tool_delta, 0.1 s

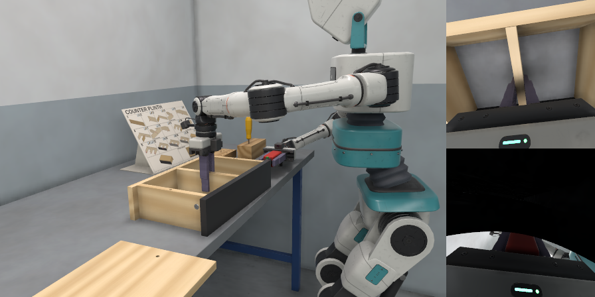R 160 353 1348, -44 0 -90, 90 1 -44, 42. L -59 368 1118, 0 100 1, 47 -1 88, 18. Base. Camera 420, -1 21 98, 100 3 0

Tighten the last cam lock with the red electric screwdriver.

R499500488502500501490 L501499495501500498482 B500500500
